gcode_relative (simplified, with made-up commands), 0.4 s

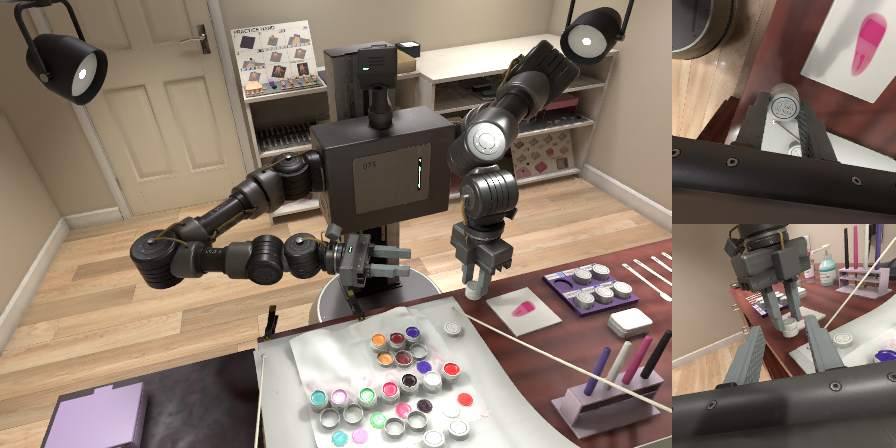R 458 -105 97, 45 89 0, 89 -45 -2, 42. L 514 21 47, 0 0 -100, 98 19 0, 30. Base. Camera 1029 -355 623, -81 17 -57, 26 96 -8

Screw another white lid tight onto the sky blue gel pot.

T2 G91 G1 X0.4 Y-3.6 Z16.3 A0.4 B-0.5 C45.9 S1.0
